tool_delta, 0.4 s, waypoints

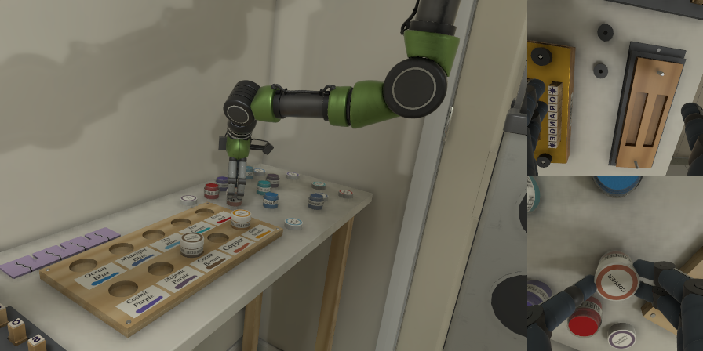R -44 342 911, -1 100 -3, 13 -2 -99, 31, tips 0 -24 143, 12 25 146, -12 23 145. L -458 260 158, 10 99 3, 86 -7 -50, 126, tips 0 75 145, 12 -74 147, -12 -74 147. Base. Camera 378, 3 31 95, 100 -8 0

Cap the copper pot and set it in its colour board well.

R497513472500501500486t500524491i500478492m500479493 L500498500500500500500 B500500500
